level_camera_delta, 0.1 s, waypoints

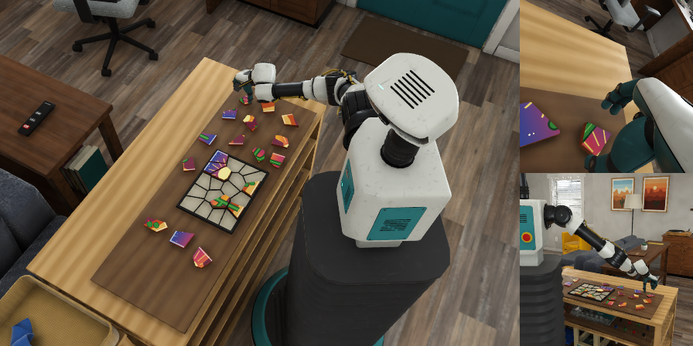R -39 1362 1237, -2 100 2, -57 -3 82, 64, tips 15 7 125, 23 86 125, 7 86 125, -10 40 66, -21 39 60. Base. Camera 1428, 1 84 54, 100 -2 0

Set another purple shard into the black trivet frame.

R509508508500506500501t500500500i500500500r500501500l501500499 B500499499
